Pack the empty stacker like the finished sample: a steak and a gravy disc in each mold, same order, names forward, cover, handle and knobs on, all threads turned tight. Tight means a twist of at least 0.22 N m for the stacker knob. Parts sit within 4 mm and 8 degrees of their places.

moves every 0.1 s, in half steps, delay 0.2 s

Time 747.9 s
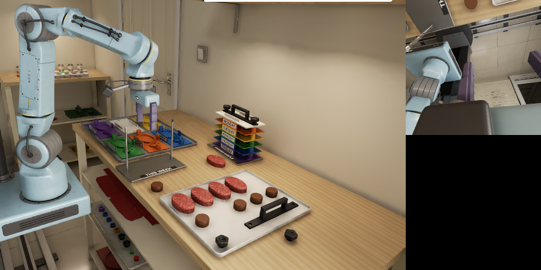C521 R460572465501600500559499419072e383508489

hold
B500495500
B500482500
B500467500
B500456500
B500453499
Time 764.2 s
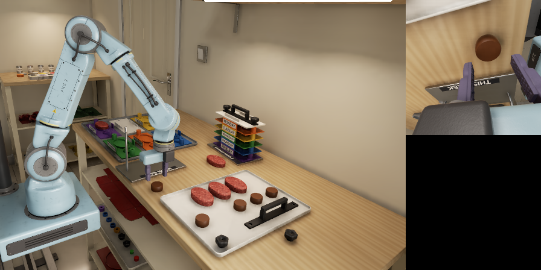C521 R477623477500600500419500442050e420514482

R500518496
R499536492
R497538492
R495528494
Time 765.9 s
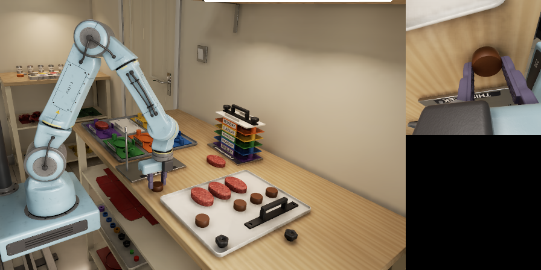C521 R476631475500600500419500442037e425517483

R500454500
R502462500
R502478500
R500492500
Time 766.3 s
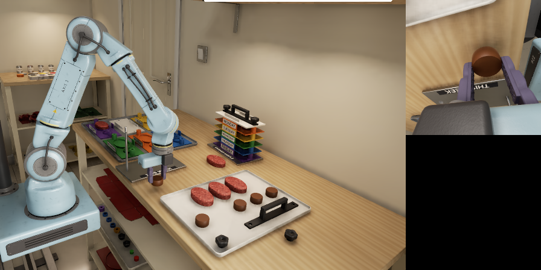C521 R476624475500600500419500442037e420514482

hold
hold
hold
hold
R500502500
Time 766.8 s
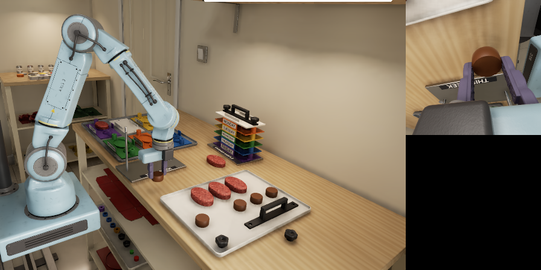C521 R476621475500600500419500442037e418514481

hold
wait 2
R490468517
R479434534
R472414545
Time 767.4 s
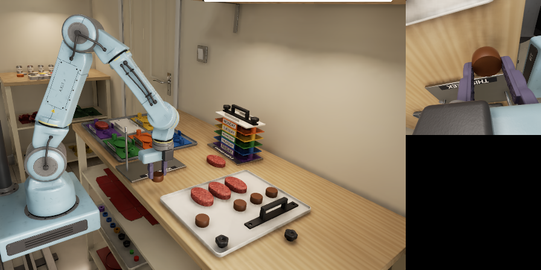C521 R476621475500600500419500442037e418514481

R473414549
R471412549
R469406551
R469410553
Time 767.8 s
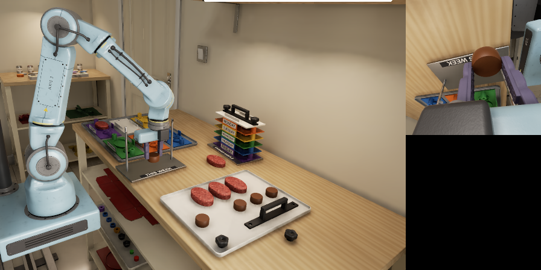C521 R471605484500600500418500442037e403509477

R468416558
R461430568
R456448579
R448470588
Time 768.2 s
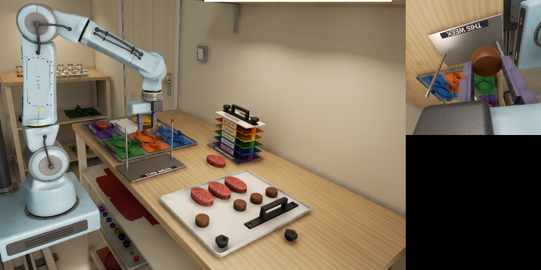C521 R464585496500600500418500442037e391508472

R445490590
R443508592
R445520592
R448532588
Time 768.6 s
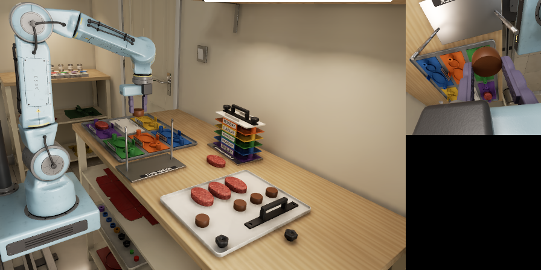C521 R453578514500600500418500442037e387507470

R446540586
R448546584
R448548586
R450550585
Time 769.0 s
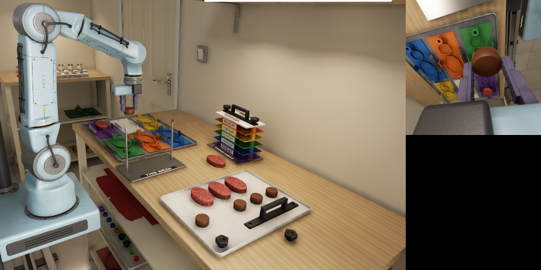C521 R441584533500600500418500442037e389508476

R450550583
R450550581
R450550583
R450550583
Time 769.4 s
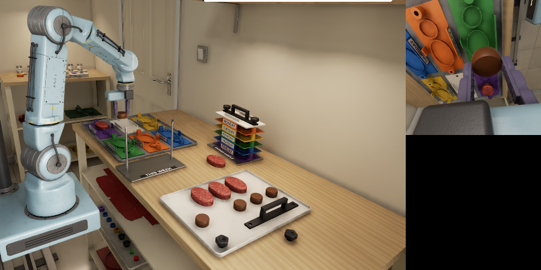C521 R430595551500600500418500442037e394509487

R452548583
R450550585500498500500
R450550583
R450550583500500500500
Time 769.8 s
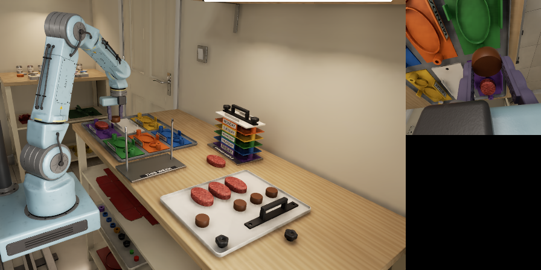C521 R418605569500600500418500442037e398513502

R454546579
R459542570
R467532556
R483518530
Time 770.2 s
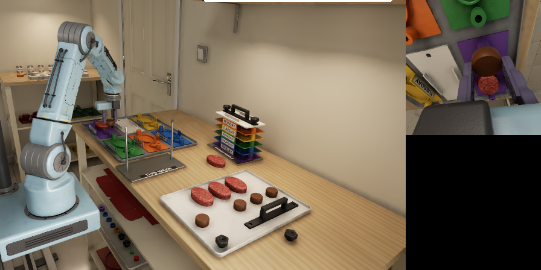C521 R407616587500600499419500442037e399521519

R497506508
hold
hold
R500520500
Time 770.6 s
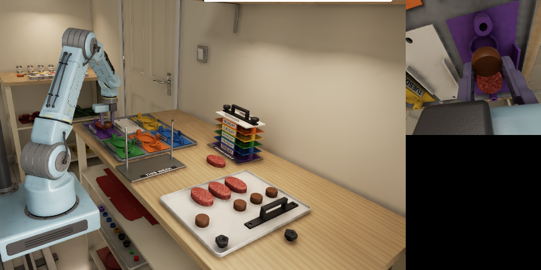C521 R403620594500600500419500442037e398525527

R500540498
R500544500
R500528500500500500510
R500514498500500500509
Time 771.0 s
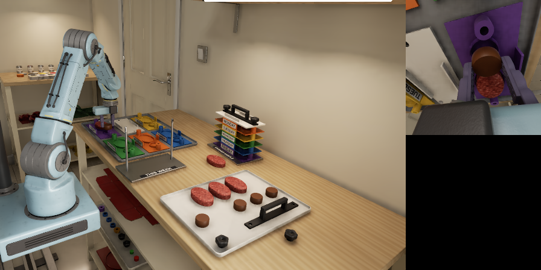C521 R403625594500600500419500442037e398527529

hold
R500500500
hold
hold
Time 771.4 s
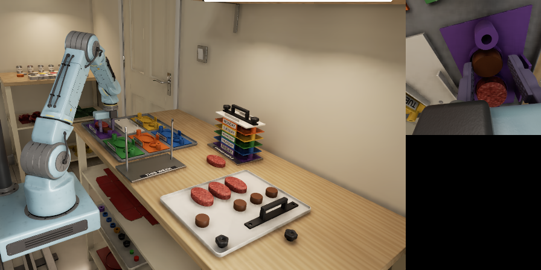C521 R403629594500600500419500442046e398528530

hold
R502466502
R500436502
R474444503
R444476506500498500465
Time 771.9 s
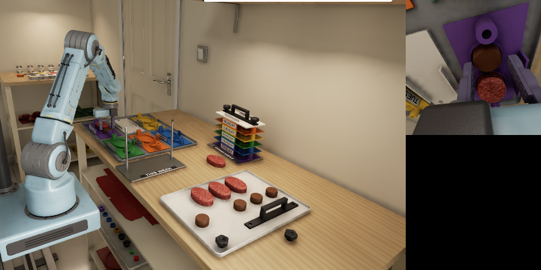C521 R403624595500600500419500442046e398527529

R424498506
R422506504
R434512503
R448512501
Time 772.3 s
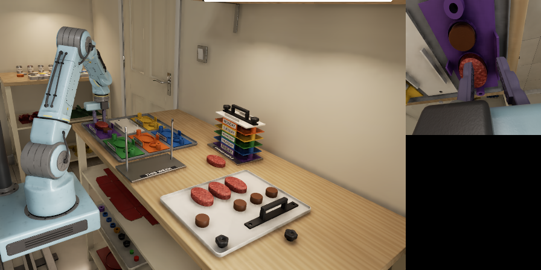C521 R391619595500600500419500441024e393525527

R472508501
hold
hold
hold
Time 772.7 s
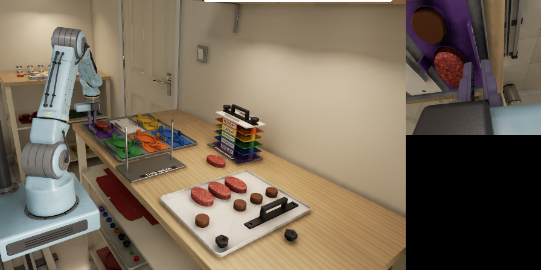C521 R382621595500600500419500441011e388525528

R498518500e509506509
R498538500
R498542500
R496532498
R498518498
